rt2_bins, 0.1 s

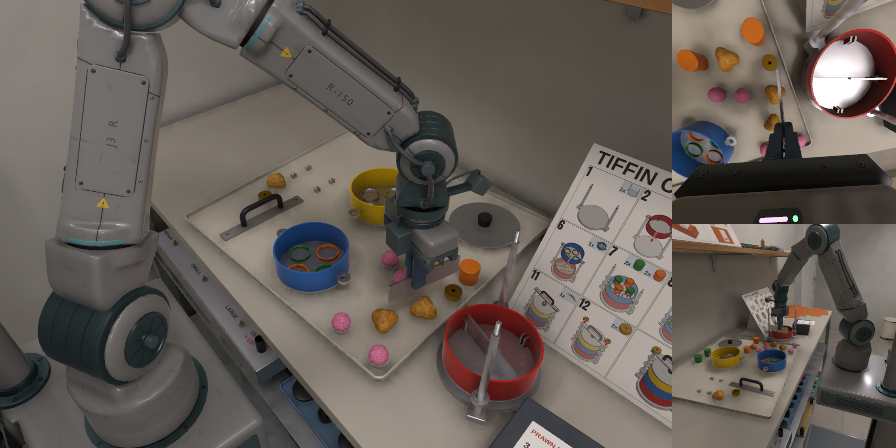R 449 -125 119, 0 1 -100, -18 -98 -1, 2. Base. Camera 55 -482 668, 45 62 -64, 79 -62 -5

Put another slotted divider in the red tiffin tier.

0 131 107 125 128 128 123 255 128 128 128
